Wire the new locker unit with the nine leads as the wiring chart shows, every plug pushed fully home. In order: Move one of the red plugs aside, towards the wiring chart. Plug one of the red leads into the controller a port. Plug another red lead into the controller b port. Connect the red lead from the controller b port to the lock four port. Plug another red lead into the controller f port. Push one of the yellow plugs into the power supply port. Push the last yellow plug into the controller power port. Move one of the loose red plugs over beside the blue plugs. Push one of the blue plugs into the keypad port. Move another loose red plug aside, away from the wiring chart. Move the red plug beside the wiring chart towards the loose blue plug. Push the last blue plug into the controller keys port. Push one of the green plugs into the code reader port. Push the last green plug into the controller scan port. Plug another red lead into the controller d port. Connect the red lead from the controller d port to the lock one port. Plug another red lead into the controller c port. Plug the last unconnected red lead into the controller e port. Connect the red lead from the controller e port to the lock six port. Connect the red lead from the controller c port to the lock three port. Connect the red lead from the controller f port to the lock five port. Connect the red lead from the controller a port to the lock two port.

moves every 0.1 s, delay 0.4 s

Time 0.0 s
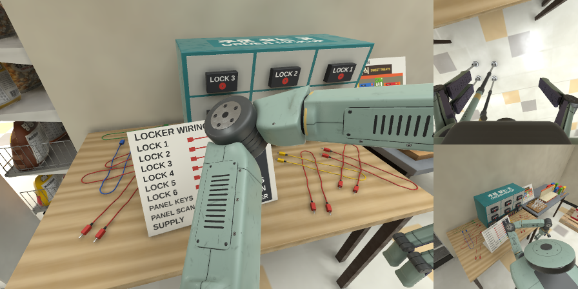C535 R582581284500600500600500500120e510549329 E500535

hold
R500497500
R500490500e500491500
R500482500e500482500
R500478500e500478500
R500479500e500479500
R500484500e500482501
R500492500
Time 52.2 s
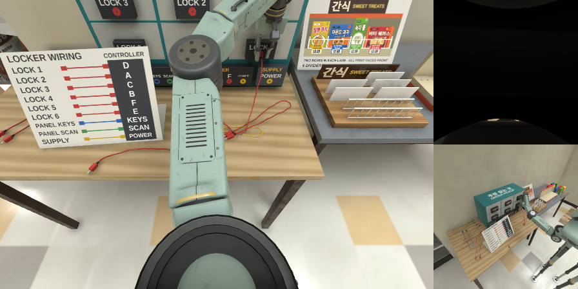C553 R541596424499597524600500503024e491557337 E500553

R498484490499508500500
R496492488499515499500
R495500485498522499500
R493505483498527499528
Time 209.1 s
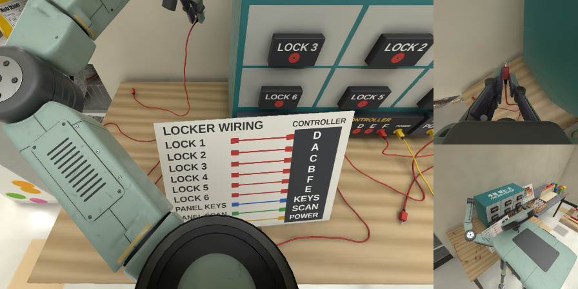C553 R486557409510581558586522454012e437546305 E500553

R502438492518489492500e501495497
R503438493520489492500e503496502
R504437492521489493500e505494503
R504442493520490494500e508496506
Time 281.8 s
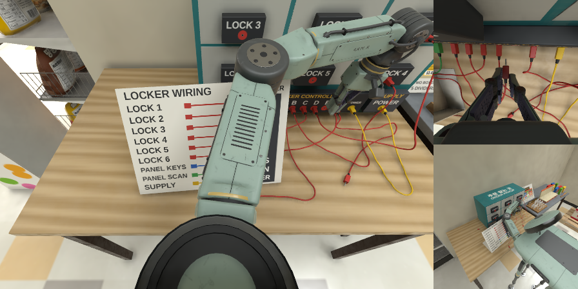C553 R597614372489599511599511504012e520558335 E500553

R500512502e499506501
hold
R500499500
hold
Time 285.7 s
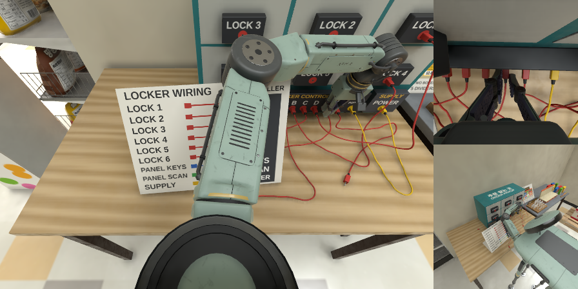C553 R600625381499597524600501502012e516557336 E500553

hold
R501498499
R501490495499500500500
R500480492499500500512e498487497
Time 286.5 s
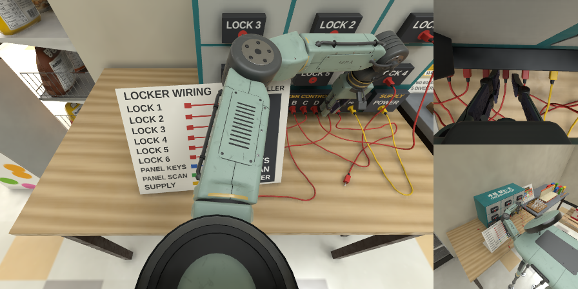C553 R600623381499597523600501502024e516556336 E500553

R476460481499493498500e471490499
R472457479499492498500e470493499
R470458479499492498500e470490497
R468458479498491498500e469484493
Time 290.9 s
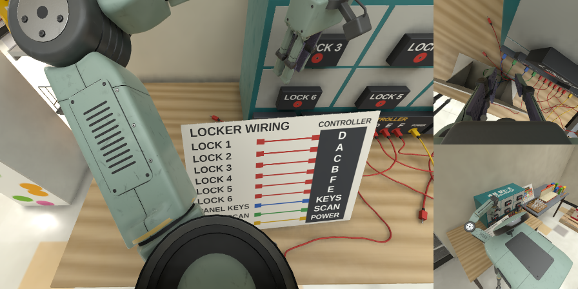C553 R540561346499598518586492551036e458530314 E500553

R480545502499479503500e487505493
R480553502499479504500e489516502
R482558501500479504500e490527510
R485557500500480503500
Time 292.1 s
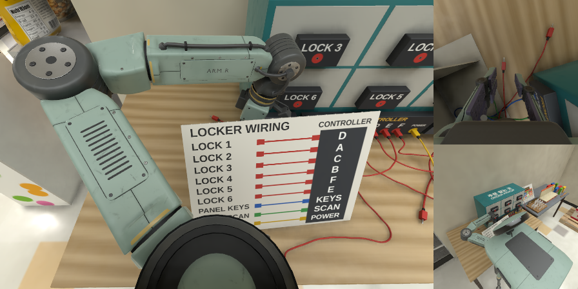C553 R517616344477597507527500596036e445548314 E500553

R500500500
hold
hold
hold
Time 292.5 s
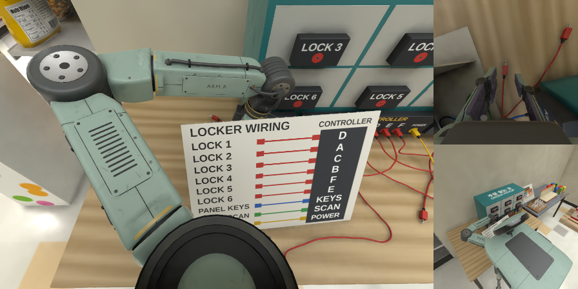C553 R516625344476597505522500598036e445552315 E500553

hold
R500500499
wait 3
R500512499499499499488
R499523499499498499500
R500525499
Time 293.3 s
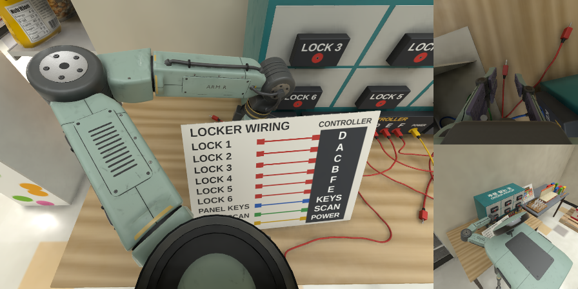C553 R516625344476597506522500598036e445552315 E500553

R500521499
R500512500
R500504500500500500476
hold
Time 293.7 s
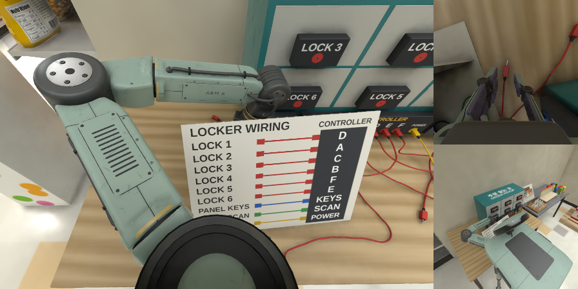C553 R516632344477597504520501598029e445555316 E500553

hold
hold
hold
hold
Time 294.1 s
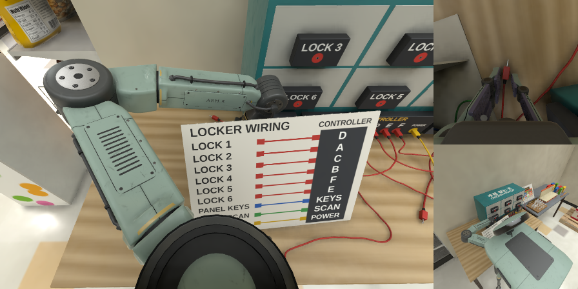C553 R516636343477597504520501598018e445558317 E500553

R500497500
R501484501e500488497
R502468501500501499500
R505454502500503498500
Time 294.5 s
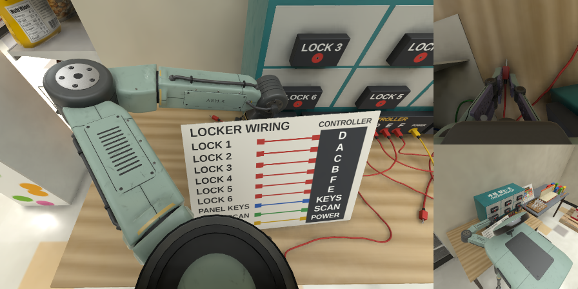C553 R516636343477597504520501598012e445558317 E500553

R507448502499506498500
R512446501499512498500e505478495
R516447501499518498500e508480497
R521449501499524497500e510486501
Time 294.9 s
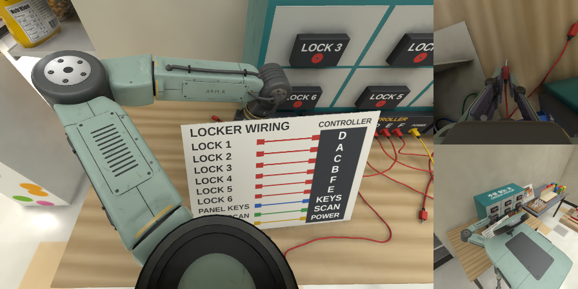C553 R517626344478597505521500598012e445554316 E500553

R524452501498529497500
R524459501498530498500
R522466501498528498500
R516476501498521498500
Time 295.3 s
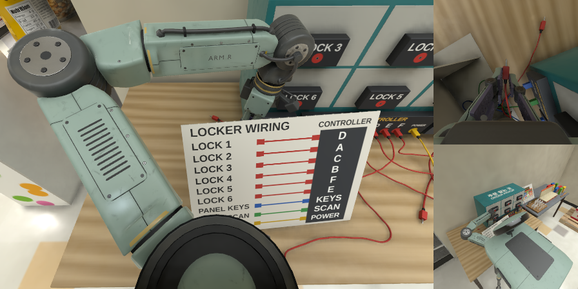C553 R522603344483598508541500591012e446545313 E500553

R511484500499515499500
R505493500500508500500
R502498500
hold
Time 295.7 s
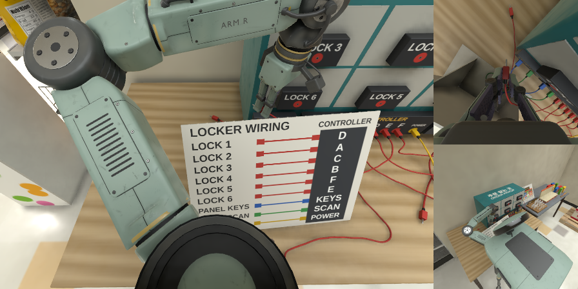C553 R532586345491599511575500566012e451543316 E500553

hold
hold
hold
hold
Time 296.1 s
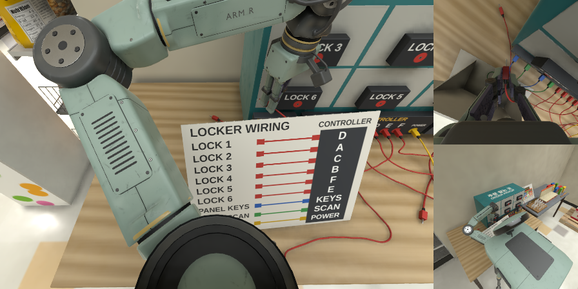C553 R534583345492599511581500559012e453543318 E500553

R509504502498510500500
R519507505496521500500e515509514
R529510505496527501500e523510518
R535511504498528501500e528510519
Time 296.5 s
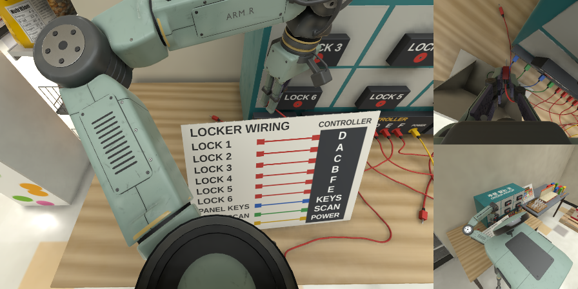C553 R534583345492599511581500559012e453543318 E500553

R539513502500525501500e531509519
R539513500502520500500e530507516
R530514500503513499500e522504510
R518513501503506499500e511506506
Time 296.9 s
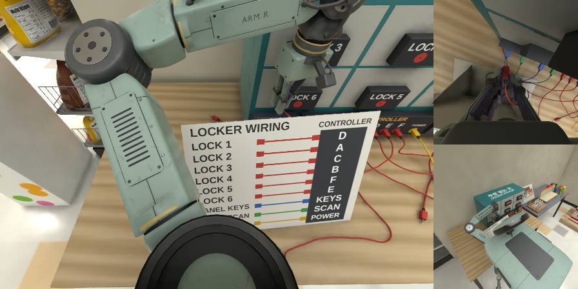C553 R543587346494599508595503531012e459546323 E500553

R508508501e505504503
hold
R500500500
hold
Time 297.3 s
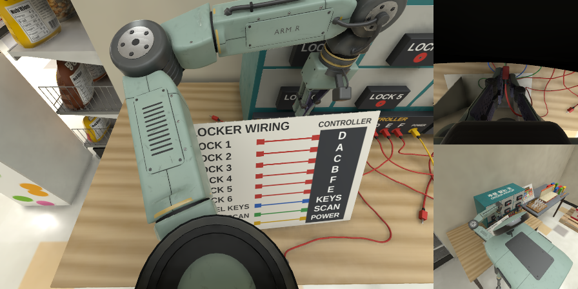C553 R558593347496599512600504505012e473550330 E500553

R500501500501500500500
R500502503504500500500
R500503505508500500500
R499503506508500500500
R499502505506500500500
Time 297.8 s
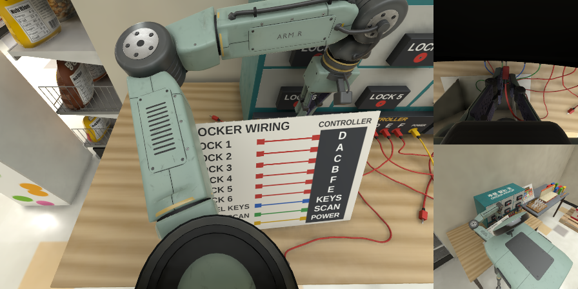C553 R559594347496599513600503505012e473550331 E500553

R500500505
R500500504
hold
hold
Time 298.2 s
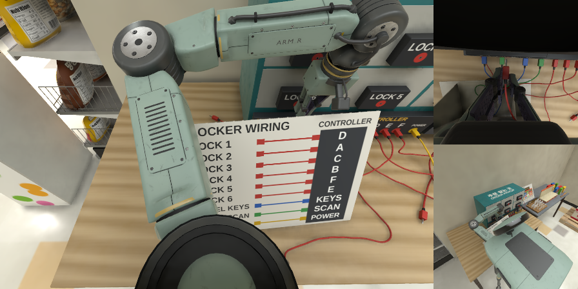C553 R559595349496598522600503505012e472549330 E500553

hold
R500501505
R500502509
R500502511
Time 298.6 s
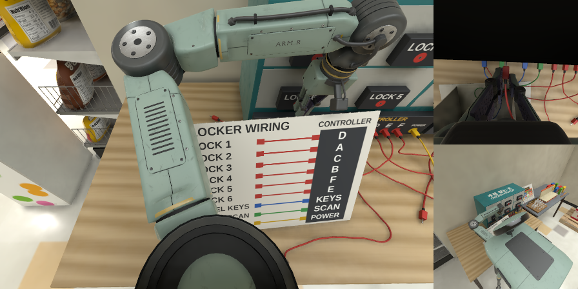C553 R559595350496597524600503505012e472549330 E500553

R500503511501500500500
R500504510503500500500
R500504506504500500500
R500502503502500500500
R500500501498500500500
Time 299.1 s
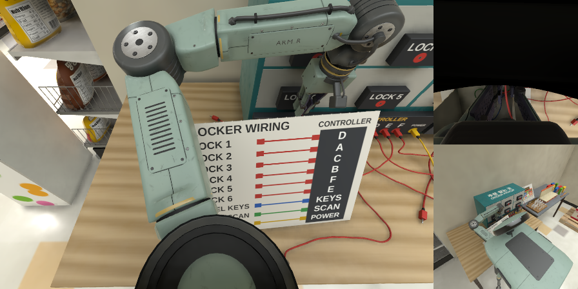C553 R559595352496597523600503505012e472550331 E500553

hold
R500500501
hold
hold
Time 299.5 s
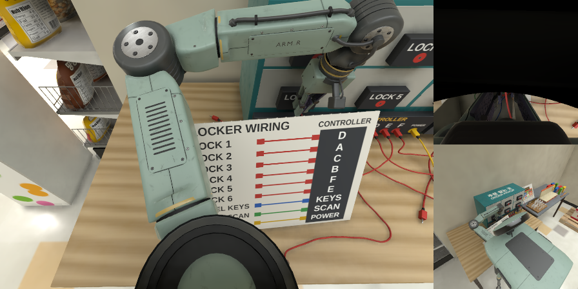C553 R559595353496597526600503505012e472549331 E500553

R500500501500500500512
hold
hold
hold
hold
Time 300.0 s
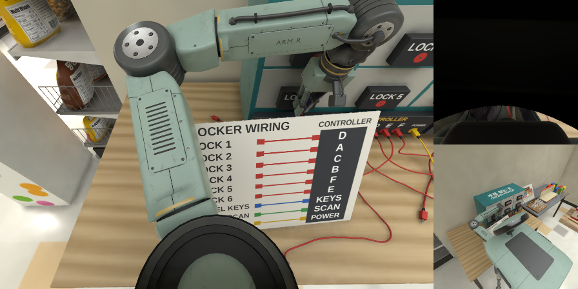C553 R559595353496597524600503505012e473550330 E500553

hold
R500495497
R501485493e501488496
R499480492e500486495
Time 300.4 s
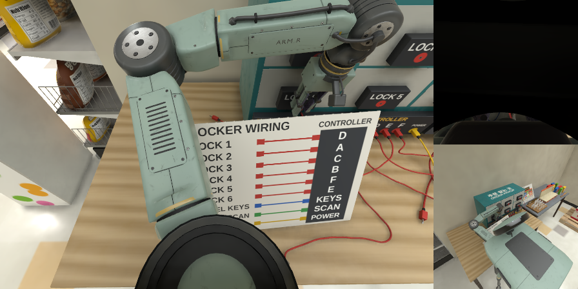C553 R559595353496597524600503505024e473550330 E500553

R495482493500499500500
R488490497500498499512
R480496499500496499500
R475501501500495499500
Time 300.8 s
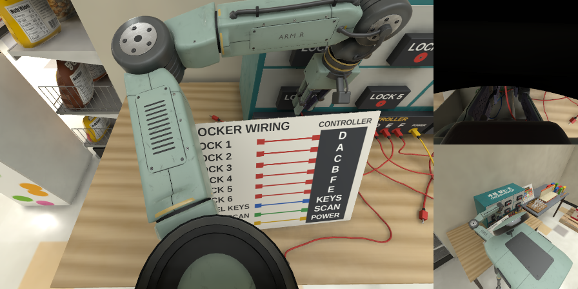C553 R559591351496597524600503505024e473548330 E500553

R473504502500495499500
R470507503500495499500
R466509504500494498500e468508485
R460512506500492498500
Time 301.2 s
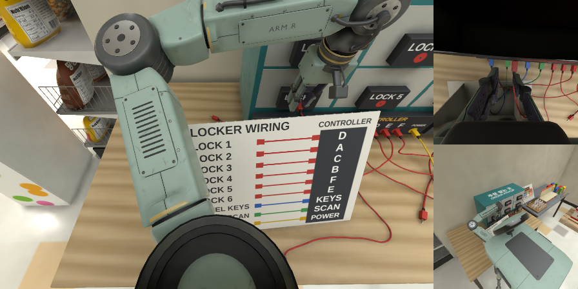C553 R553587350496597524600502509031e468546327 E500553

R454515508501490498500
R452519513501488498500
R453523518501486498500e467517477
R459526523501485499500e476515482
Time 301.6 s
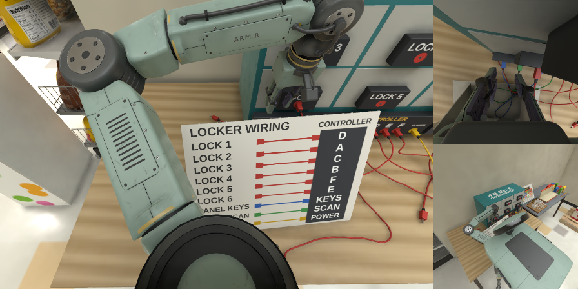C553 R539591351497597524598499517036e455549322 E500553

R464528528501485499500e484516488
R470530534500485499500e491516495
R475530539500485499500e498516502
R480531539500486499500e504514507
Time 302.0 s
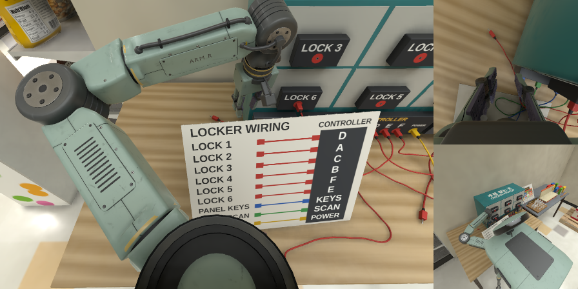C553 R518600358495597525593495536036e439557312 E500553

R484532536500487499500
R489529527501490500500
R494523516501495500500
R498515507501498500500
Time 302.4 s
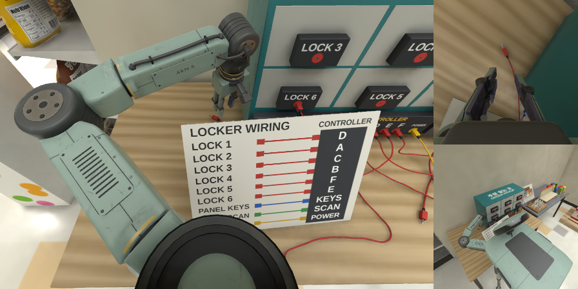C553 R505613373492597523583494556036e435564310 E500553

R500506502
hold
hold
hold
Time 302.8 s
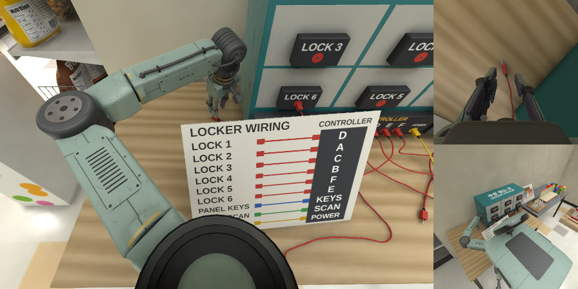C553 R501624383490597522575493565036e437570313 E500553

R500512500500500501491
R500524499
R500527499e498511501
R500520500501500500500e500507500
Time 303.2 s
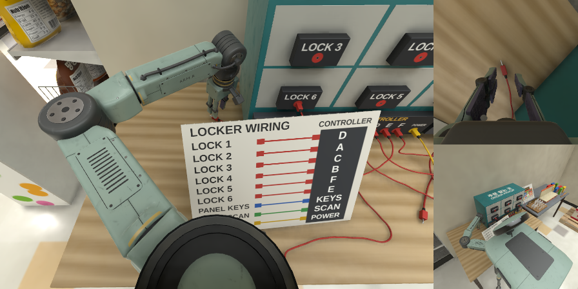C553 R501625383490597522575493566036e437571313 E500553

R500511500
R500504500500500500473
hold
hold
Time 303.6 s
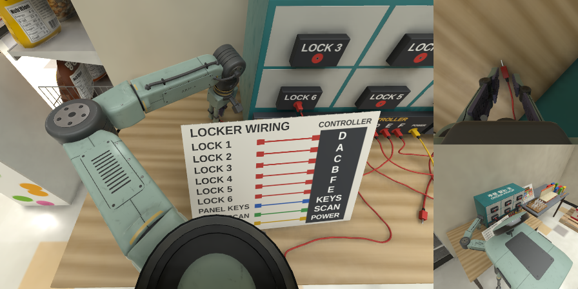C553 R501634383489597522575494566027e437575313 E500553

hold
hold
hold
R500497499
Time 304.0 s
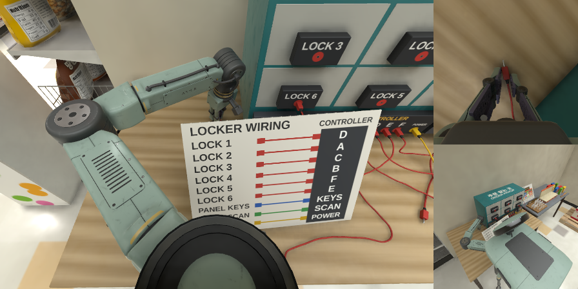C553 R501635383489597522575494566014e437575313 E500553

R500483497500502500500
R500467495499505500500
R501457490498509499500e496477494
R503453484497513499500
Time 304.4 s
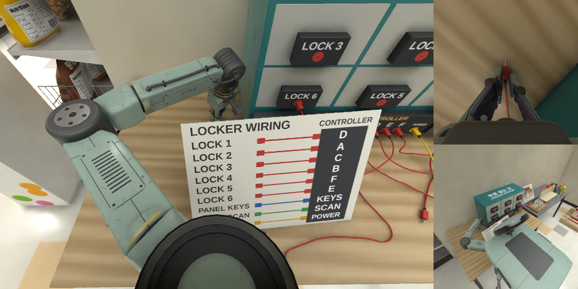C553 R501635383489597522575494566012e437575313 E500553

R505453478498514501500
R508451473499514502500
R510451471500514502500e498473491
R511453470501514503500
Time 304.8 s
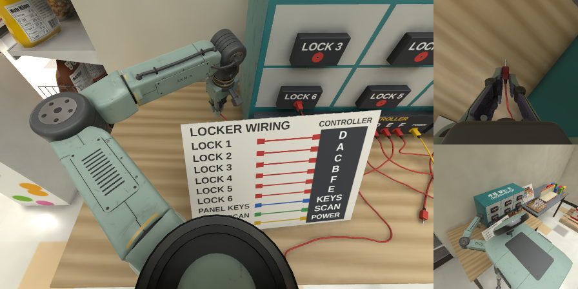C553 R501621379492597522581494558012e435570311 E500553

R512455469501513503500
R513455469501512503500
R512458470501512502500
R511462473502511502500e503480494
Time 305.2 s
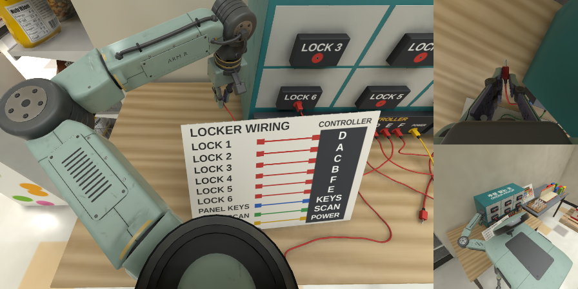C553 R505600368494597524592496539012e433560307 E500553

R508472480501508502500e503483495
R506481486501505501500
R503491494
hold
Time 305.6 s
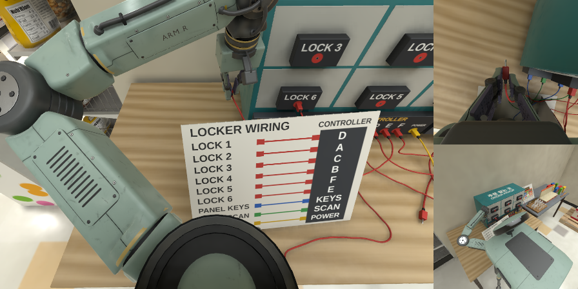C553 R510581354495596528598499521012e434551304 E500553

hold
hold
R518497497
R536494495501500499500
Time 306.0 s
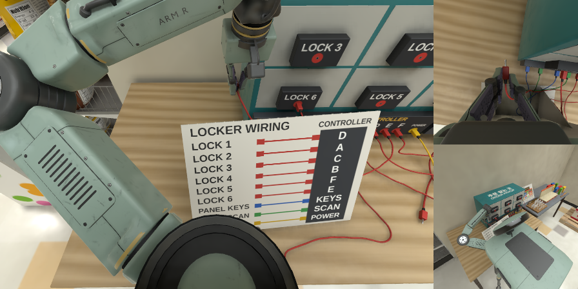C553 R512574349495595530599500515012e435546303 E500553

R550492494
R555489495501501498500e540477522
R555485495500503498500e541478519
R554482494498505497500e542483519
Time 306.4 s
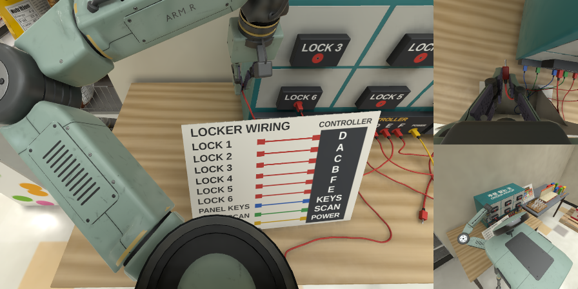C553 R520572348496595530599500515012e440543306 E500553

R548480496496507497500e539488517
R542480498496508497500e535491513
R531486502497506498500
R521493504498504499500
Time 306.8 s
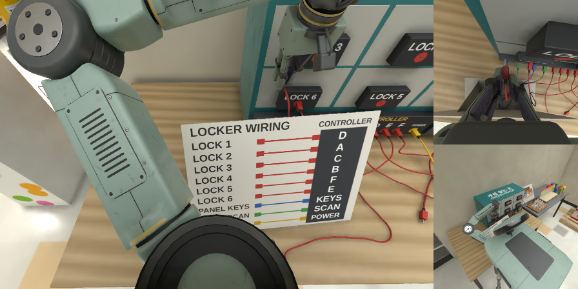C553 R541567346498595530599498513012e454535314 E500553

R510498504
hold
hold
hold
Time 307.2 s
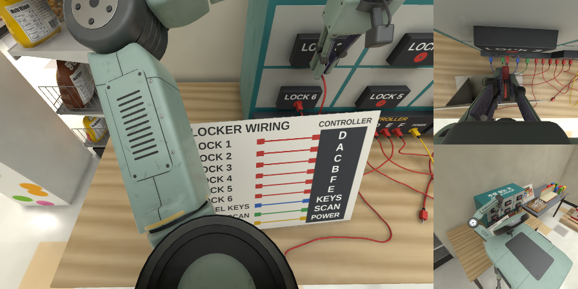C553 R557560346503597524600496503012e469530320 E500553

R500500503500501500500
R499500507499502500500
R499500507
R500500506
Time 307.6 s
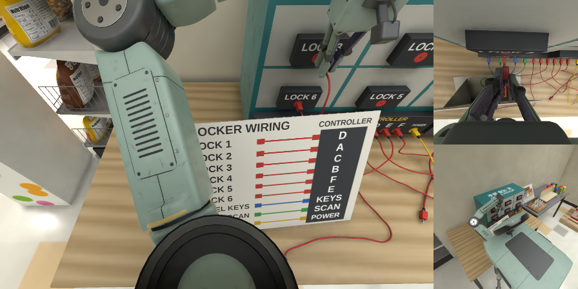C553 R559560347504597524600495502012e472531321 E500553

R500500505501500500500
R500500504
hold
R500500502
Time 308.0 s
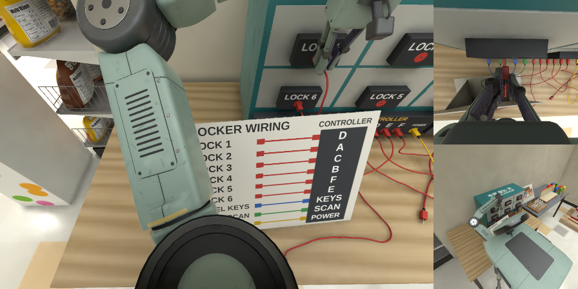C553 R558560349504597523600495501012e472531321 E500553

hold
hold
R500501505
R500501509
